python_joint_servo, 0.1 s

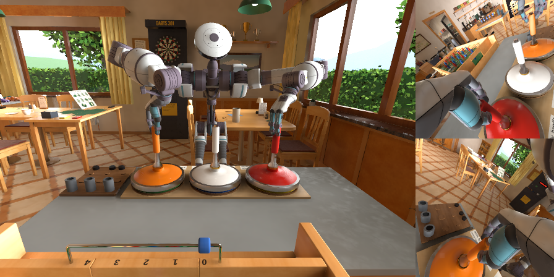R joints 141 38 -120 92 -65 110 13, 686 -274 277, 0 0 -100, -83 -56 0, 26, tips 22 35 153, 30 83 154, 6 81 154. L joints 145 70 -118 117 88 -46 13, 680 283 275, 0 1 -100, -81 58 1, 25, tips 22 -35 153, 30 -80 155, 6 -81 155. Torso joints 405. Base. Camera 1563 -42 505, -96 1 -29, 1 100 1
right.servo_j([2.461, 0.660, -2.094, 1.606, -1.135, 1.916, 0.230])
right.gripper.move(0.026)
right.move_thumb(0.022, 0.035, 0.153)
right.move_index(0.030, 0.083, 0.154)
right.move_middle(0.006, 0.081, 0.154)
left.servo_j([2.523, 1.217, -2.056, 2.042, 1.530, -0.811, 0.224])
left.gripper.move(0.025)
left.move_thumb(0.022, -0.035, 0.153)
left.move_index(0.030, -0.080, 0.155)
left.move_middle(0.006, -0.081, 0.155)
torso.move(0.405)
base.move(0.000, 0.000, 0.000)

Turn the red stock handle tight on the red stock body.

right.servo_j([2.459, 0.662, -2.093, 1.600, -1.123, 1.915, 0.250])
right.gripper.move(0.008)
right.move_thumb(0.024, 0.054, 0.147)
right.move_index(0.030, 0.070, 0.151)
right.move_middle(0.006, 0.076, 0.152)
left.servo_j([2.517, 1.218, -2.050, 2.029, 1.568, -0.808, 0.159])
left.gripper.move(0.008)
left.move_thumb(0.024, -0.059, 0.145)
left.move_index(0.029, -0.065, 0.150)
left.move_middle(0.006, -0.073, 0.152)
